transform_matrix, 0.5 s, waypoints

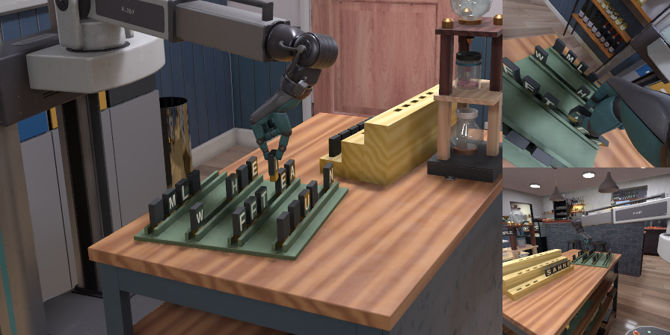R 649 -265 124, 11 1 -99, -99 -13 -11, 0, tips 15 38 122, 16 61 122, 7 32 72, -8 29 65, -17 31 57. Camera 1321 -1745 664, -42 85 -33, 90 42 -5
matrix: 0.130 -0.986 0.107 0.649 -0.992 -0.129 0.010 -0.265 0.004 -0.107 -0.994 0.124; gripper: 0.000; thumb: 0.015 0.038 0.122; index: 0.016 0.061 0.122; middle: 0.007 0.032 0.072; ring: -0.008 0.029 0.065; little: -0.017 0.031 0.057

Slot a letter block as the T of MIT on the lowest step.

matrix: 0.713 -0.698 0.063 0.668 -0.701 -0.711 0.060 -0.140 0.002 -0.087 -0.996 0.161; thumb: 0.017 0.052 0.116; index: 0.018 0.047 0.118; middle: 0.007 0.032 0.070; ring: -0.008 0.028 0.063; little: -0.016 0.031 0.057
